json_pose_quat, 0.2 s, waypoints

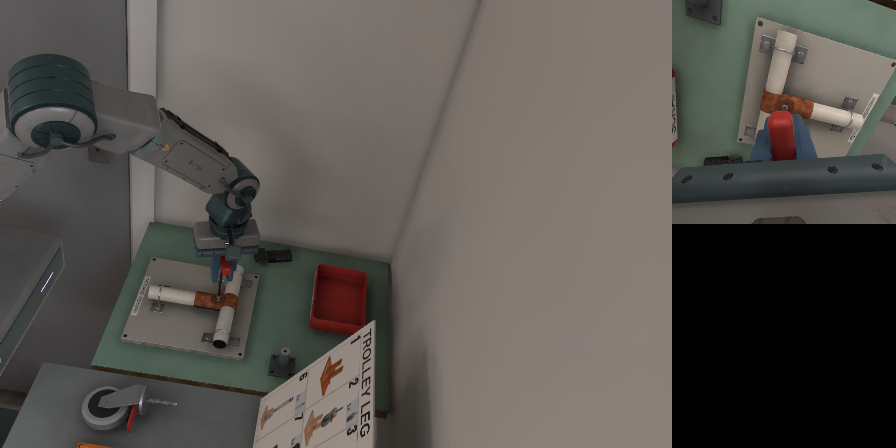R 493 174 113, -1 1 -100, -92 -38 1, 17. Base. Camera 622 -705 1041, 5 76 -65, 98 10 19
{"arm": {"position": [0.493, 0.174, 0.113], "rotation": [0.000, -0.831, 0.556, 0.005], "gripper": 0.017}, "base": [0.000, 0.000, 0.000]}

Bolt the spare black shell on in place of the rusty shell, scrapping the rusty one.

{"arm": {"position": [0.491, 0.174, 0.113], "rotation": [-0.005, -0.656, 0.755, 0.004], "gripper": 0.000}}
